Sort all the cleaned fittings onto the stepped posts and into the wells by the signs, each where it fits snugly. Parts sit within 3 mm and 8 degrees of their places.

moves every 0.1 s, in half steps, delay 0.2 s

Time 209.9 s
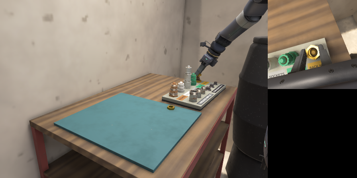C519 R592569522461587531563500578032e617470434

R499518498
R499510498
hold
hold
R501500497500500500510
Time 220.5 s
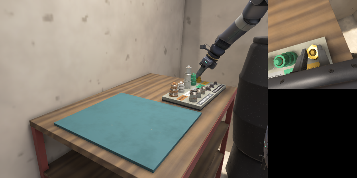C519 R592572522461587531563500578027e617472435

R501502497500500500540
R501502497500500500540
R499500498500500500538
hold
hold
hold
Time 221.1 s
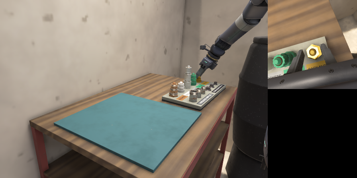C519 R592572522461587531563500577050e617472435

hold
hold
R501488497
R501470497
R501446497
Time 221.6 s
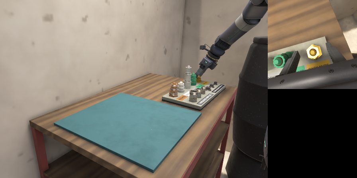C519 R592572522461587531563500578070e617472435

R501422496
R501410483
R505412463
R509420444
R510430436
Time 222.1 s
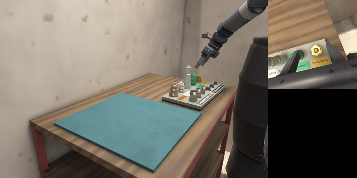C519 R592554520461587532563500577070e618463429

R510448440
R506466454
R503482472
hold
R501498497
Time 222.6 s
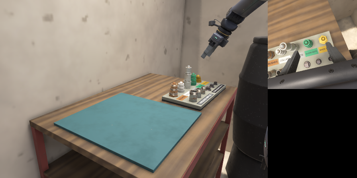C519 R595540506461587532563500577070e619448414

hold
hold
hold
R499500498
hold
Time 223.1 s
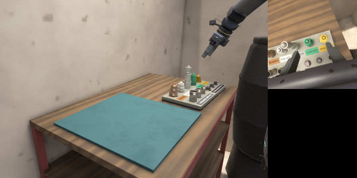C519 R595539505461587531563500577070e619447413

hold
hold
hold
hold
hold
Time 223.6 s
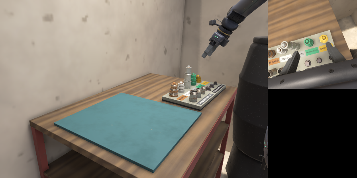C519 R595540505461587531563500578070e619447413

done
